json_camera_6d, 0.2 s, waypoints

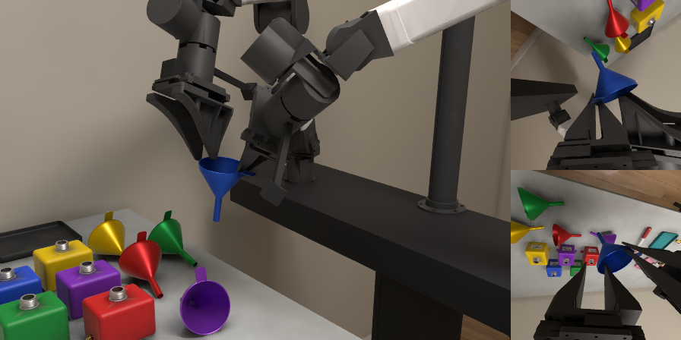R -73 -26 792, -12 98 -18, 74 -4 -67, 31. L -18 0 779, -48 36 80, -87 -34 -36, 4. Camera 387, 0 -97 -25
{"right": {"position": [-0.073, -0.026, 0.792], "rotation": [0.664, 0.211, 0.717, 0.739, -0.037, -0.673], "gripper": 0.031}, "left": {"position": [-0.018, 0.000, 0.779], "rotation": [-0.148, 0.868, -0.473, -0.867, -0.344, -0.360], "gripper": 0.004}}

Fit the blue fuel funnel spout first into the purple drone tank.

{"right": {"position": [-0.072, -0.013, 0.794], "rotation": [0.681, 0.194, 0.706, 0.725, -0.045, -0.687], "gripper": 0.031}, "left": {"position": [-0.018, 0.001, 0.779], "rotation": [-0.148, 0.868, -0.473, -0.867, -0.344, -0.360], "gripper": 0.000}}
